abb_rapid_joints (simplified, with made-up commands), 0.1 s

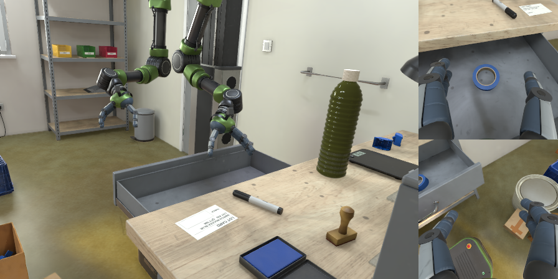R joints -22 -6 97 60 -85 32, 428 88 199, 41 65 -64, 84 -54 0, 111, tips 0 -65 146, 12 64 146, -12 64 146. L joints 90 -36 113 67 -63 23, 209 502 183, 28 76 -58, 94 -34 0, 126, tips 0 75 146, 12 -74 147, -12 -74 147. Torso joints 759. Camera 889 1208 550, -60 -73 -32, -78 62 6
T_ROB_R: MoveAbsJ [-21.8,-6.2,96.8,60.3,-84.6,32.0], v10, fine, tool0;
T_ROB_R: g_MoveTo 111.2;
T_ROB_R: Set_thumb [0.0,-64.7,145.7];
T_ROB_R: Set_index [11.5,63.7,146.4];
T_ROB_R: Set_middle [-11.5,63.7,146.4];
T_ROB_L: MoveAbsJ [90.4,-36.0,112.8,66.7,-63.2,22.7], v10, fine, tool0;
T_ROB_L: g_MoveTo 126.1;
T_ROB_L: Set_thumb [0.0,75.1,145.8];
T_ROB_L: Set_index [11.5,-73.6,146.9];
T_ROB_L: Set_middle [-11.5,-73.6,146.9];
Set_torso [759.1];

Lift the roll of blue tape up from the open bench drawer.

T_ROB_R: MoveAbsJ [-21.8,-6.2,96.4,60.3,-84.4,31.8], v200, fine, tool0;
T_ROB_R: g_MoveTo 111.4;
T_ROB_R: Set_thumb [0.0,-64.9,145.6];
T_ROB_L: MoveAbsJ [90.1,-36.0,112.5,66.8,-62.8,22.6], v200, fine, tool0;
T_ROB_L: Set_thumb [0.0,75.3,145.7];
T_ROB_L: Set_index [11.5,-73.5,147.0];
T_ROB_L: Set_middle [-11.5,-73.5,147.0];
Set_torso [734.3];
